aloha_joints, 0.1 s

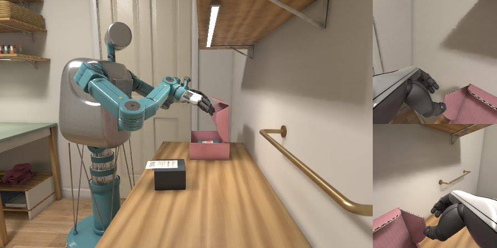R joints 63 34 -56 120 6 -104 131, 593 -179 247, 69 31 -66, 44 -90 4, 35, tips 15 22 125, 21 72 125, 4 72 125. L joints 61 29 -53 120 1 -107 128, 589 166 248, 70 -29 -65, -42 -91 -4, 36, tips 15 -21 124, 21 -72 126, 4 -73 125. Torso joints 261. Base. Camera 551 -1184 378, -6 98 -19, 100 6 0
[1.066, 0.510, -0.933, 2.089, 0.023, -1.869, 2.236, 0.38, 0.015, -0.021, 0.124, 0.021, -0.072, 0.126, 0.004, -0.073, 0.125, 1.108, 0.590, -0.976, 2.096, 0.101, -1.815, 2.281, 0.37, 0.015, 0.022, 0.125, 0.021, 0.072, 0.125, 0.004, 0.072, 0.125, 0.261, 0.000, 0.000, 0.000]

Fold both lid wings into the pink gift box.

[1.124, 0.486, -0.918, 1.993, 0.094, -1.857, 2.208, 0.37, 0.015, -0.021, 0.124, 0.021, -0.073, 0.126, 0.004, -0.073, 0.125, 1.169, 0.562, -0.964, 1.997, 0.178, -1.803, 2.239, 0.37, 0.015, 0.021, 0.125, 0.021, 0.072, 0.125, 0.004, 0.072, 0.125, 0.261, 0.000, 0.000, 0.000]
